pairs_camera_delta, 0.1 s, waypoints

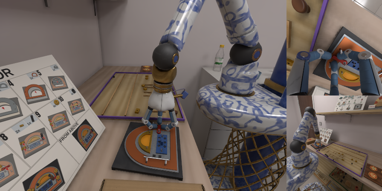R 58 113 537, -2 89 45, -13 45 -88, 17, tips 0 -16 132, 14 8 132, -15 9 132. Base. Camera 348, 1 -91 -42

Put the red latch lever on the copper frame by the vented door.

position x=+0 y=-7 z=-3 rotation rx=+0.0 ry=+0.9 rz=-0.1 grip=+1 thumb thumb_x=+0 thumb_y=+0 thumb_z=+0 index index_x=+1 index_y=+0 index_z=+1 middle middle_x=-1 middle_y=+0 middle_z=+0 | base forward=+0 left=-1 turn_left=+0.0
